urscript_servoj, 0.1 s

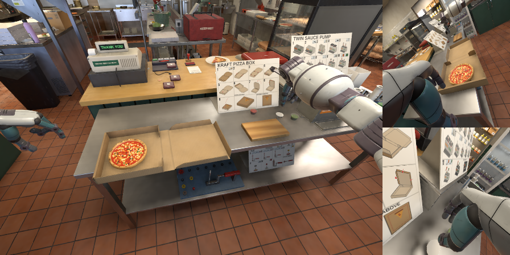R joints 85 52 -58 56 33 -81 78, 843 -721 105, 1 -3 -100, 25 -97 3, 38, tips 21 29 153, 34 87 155, 9 88 154. L joints 69 69 -43 90 113 -71 -59, 685 430 177, 5 -13 -99, -36 92 -14, 51, tips 21 -9 153, 21 -106 154, 8 -54 93. Torso joints 497. Base. Head -11 42. Camera 185 -18 611, 72 -15 -67, -20 -98 0
servoj([1.4920, 0.9039, -1.0060, 0.9763, 0.5712, -1.4212, 1.3540]) # right
rq_move(173) # right
set_thumb([0.021, 0.029, 0.153]) # right
set_index([0.034, 0.087, 0.155]) # right
set_middle([0.009, 0.088, 0.154]) # right
servoj([1.2085, 1.1971, -0.7531, 1.5634, 1.9795, -1.2447, -1.0251]) # left
rq_move(146) # left
set_thumb([0.021, -0.009, 0.153]) # left
set_index([0.021, -0.106, 0.154]) # left
set_middle([0.008, -0.054, 0.093]) # left
set_torso([0.497])
set_base([0.000, 0.000, 0.0000])
set_head([-0.2002, 0.7401])

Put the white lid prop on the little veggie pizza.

servoj([1.4406, 0.9814, -0.9858, 1.0876, 0.6466, -1.3090, 1.1881]) # right
rq_move(143) # right
set_thumb([0.021, 0.022, 0.153]) # right
set_index([0.034, 0.094, 0.155]) # right
set_middle([0.009, 0.094, 0.154]) # right
servoj([1.2092, 1.1974, -0.7537, 1.5649, 1.9779, -1.2449, -1.0234]) # left
rq_move(145) # left
set_middle([0.009, -0.054, 0.093]) # left
set_base([0.000, 0.000, 0.0001])
